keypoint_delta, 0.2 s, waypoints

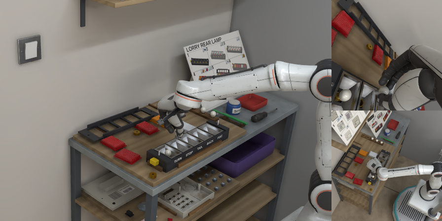R 101 856 1567, 28 91 30, -54 -11 83, 17, tips 21 47 177, 33 85 177, 9 86 178, -14 59 86, -30 57 78. Camera 969, 3 45 89, 100 -7 0

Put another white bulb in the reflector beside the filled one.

R508518480495497512511501487t500503499i500500499m500498499r500500500l501500501
